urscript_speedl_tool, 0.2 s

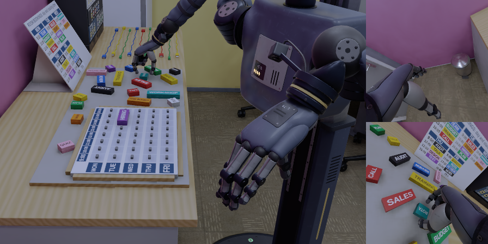R -142 593 1587, 0 100 0, -100 0 8, 28, tips 15 17 124, 15 76 125, 6 43 74, -10 41 66, -22 39 59. L 122 361 505, 0 100 0, 88 0 48, 96, tips 15 12 123, 21 -106 124, 4 -106 125, -13 -107 122, -28 -104 102. Base. Camera 638, 1 46 89, 100 -3 0

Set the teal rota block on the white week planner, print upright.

speedl(in_tool([-0.001, 0.000, 0.058, 0.00, 0.00, 0.00]), a=5) # right
rq_move(181) # right
set_thumb([0.000, 0.000, 0.000]) # right
set_index([0.000, 0.000, 0.000]) # right
set_middle([0.000, 0.000, 0.000]) # right
set_ring([0.000, 0.000, 0.000]) # right
set_little([0.000, 0.000, 0.000]) # right
speedl(in_tool([0.000, 0.000, 0.000, 0.00, 0.00, 0.00]), a=5) # left
rq_move(0) # left
set_thumb([0.000, 0.000, 0.000]) # left
set_index([0.000, 0.000, 0.000]) # left
set_middle([0.000, 0.000, 0.000]) # left
set_ring([0.000, 0.000, 0.000]) # left
set_little([0.000, 0.000, 0.000]) # left
set_base([0.000, 0.000, 0.00])
